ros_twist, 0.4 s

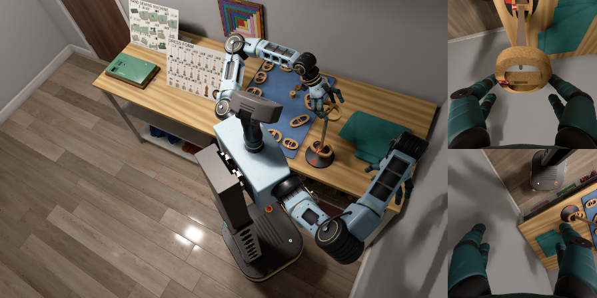R 332 -342 491, 0 0 -100, 0 100 0, 112, tips 19 -66 131, 19 66 131, -19 66 131, -19 -66 131. L 424 35 400, 19 -57 -80, 95 30 1, 72, tips 20 46 131, 19 -43 131, -19 -54 131, -19 54 131. Base. Camera -192 -544 1504, 13 51 -85, 86 -48 -16

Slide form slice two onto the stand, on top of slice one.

right_twist: {linear: {x: 0.000, y: 0.000, z: 0.000}, angular: {x: 0.00, y: 0.00, z: 0.00}}
right_gripper: {position: 0.112}
right_thumb: {thumb_x: 0.000, thumb_y: 0.000, thumb_z: 0.000}
right_index: {index_x: 0.000, index_y: 0.000, index_z: 0.000}
right_middle: {middle_x: 0.000, middle_y: 0.000, middle_z: 0.000}
right_ring: {ring_x: 0.000, ring_y: 0.000, ring_z: 0.000}
left_twist: {linear: {x: 0.001, y: 0.001, z: -0.104}, angular: {x: 0.00, y: 0.00, z: 0.00}}
left_gripper: {position: 0.058}
left_thumb: {thumb_x: 0.000, thumb_y: 0.000, thumb_z: 0.000}
left_index: {index_x: 0.000, index_y: 0.000, index_z: 0.000}
left_middle: {middle_x: 0.000, middle_y: 0.000, middle_z: 0.000}
left_ring: {ring_x: 0.000, ring_y: 0.000, ring_z: 0.000}
cmd_vel: {linear: {x: 0.000, y: 0.000}, angular: {z: 0.000}}
